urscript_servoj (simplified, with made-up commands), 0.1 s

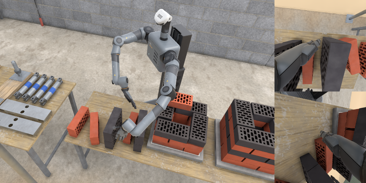R joints 89 16 -113 77 -58 22 54, 462 184 162, 60 42 -68, -80 29 -52, 28, tips 58 103 74, 33 143 96, 6 153 102, -22 144 97. L joints 51 72 -79 47 -45 70 -113, 590 416 221, 12 -89 -44, 2 -44 90, 28, tips 58 -103 74, 33 -143 96, 6 -153 102, -22 -142 100. Torso joints 636. Base. Camera 811 1200 1455, -29 -63 -72, -93 38 5
right: servoj([1.5522, 0.2862, -1.9743, 1.3379, -1.0110, 0.3914, 0.9430])
right: rq_move(180)
right: set_thumb([0.058, 0.103, 0.074])
right: set_index([0.033, 0.143, 0.096])
right: set_middle([0.006, 0.153, 0.102])
right: set_ring([-0.022, 0.144, 0.097])
left: servoj([0.8846, 1.2511, -1.3707, 0.8258, -0.7783, 1.2173, -1.9799])
left: rq_move(180)
left: set_thumb([0.058, -0.103, 0.074])
left: set_index([0.033, -0.143, 0.096])
left: set_middle([0.006, -0.153, 0.102])
left: set_ring([-0.022, -0.142, 0.100])
set_torso([0.636])
set_base([0.000, 0.000, 0.0000])

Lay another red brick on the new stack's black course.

right: servoj([1.5228, 0.2726, -1.9765, 1.3089, -1.0120, 0.3883, 0.9222])
right: set_middle([0.006, 0.152, 0.102])
left: servoj([0.8741, 1.2212, -1.3720, 0.7907, -0.7746, 1.2117, -1.9965])
left: rq_move(181)
left: set_index([0.033, -0.142, 0.097])
left: set_middle([0.006, -0.152, 0.102])
left: set_ring([-0.022, -0.145, 0.096])
set_base([0.000, 0.000, 0.0002])
